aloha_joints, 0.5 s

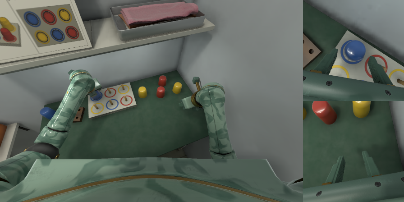R joints 7 6 -10 123 53 -124 37, 420 -180 101, 39 15 -91, 35 -94 0, 40. L joints 21 26 -17 105 43 -116 95, 499 342 95, 39 32 -86, 63 -78 0, 70. Torso joints 383. Base. Head 0 58. Camera 120 0 605, 53 0 -85, 0 -100 0
[0.360, 0.449, -0.294, 1.830, 0.752, -2.033, 1.657, 0.64, 0.119, 0.097, -0.172, 2.154, 0.924, -2.158, 0.653, 0.37, 0.383, 0.000, 0.000, 0.000, 0.001, 1.012]

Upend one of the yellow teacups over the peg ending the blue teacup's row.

[0.202, 0.514, -0.237, 2.091, 0.866, -2.129, 1.655, 0.64, 0.119, 0.097, -0.172, 2.154, 0.924, -2.158, 0.653, 0.37, 0.383, 0.000, 0.000, 0.000, 0.000, 1.012]
